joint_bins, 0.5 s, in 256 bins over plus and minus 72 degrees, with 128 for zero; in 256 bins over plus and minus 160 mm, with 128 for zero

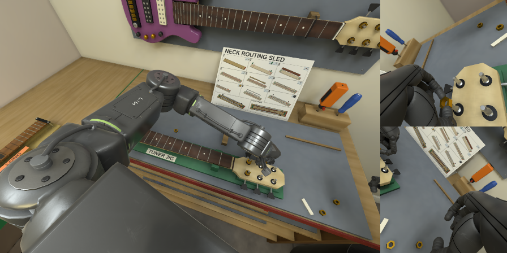R joints 89 85 -99 119 81 -44 8, 461 -320 183, 0 0 -100, 88 48 0, 18, tips 14 18 90, 14 61 91, 5 36 62, -8 34 55, -18 33 50. L joints 76 22 -102 106 39 -54 63, 466 -58 91, 0 -2 -100, -77 63 -2, 6, tips 14 -25 91, 15 -49 92, 6 -38 54, -8 -35 49, -18 -35 44. Torso joints 853. Base. Head 33 52. Camera 116 39 616, 51 34 -79, 55 -84 0

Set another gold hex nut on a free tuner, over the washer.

128 128 128 128 128 128 128 59 128 128 128 128 128 128 128 128 128 128 128 128 128 128 128 124 127 127 125 124 130 128 0 128 128 128 128 128 128 128 128 128 128 128 128 128 128 128 128 128 128 128 128 128
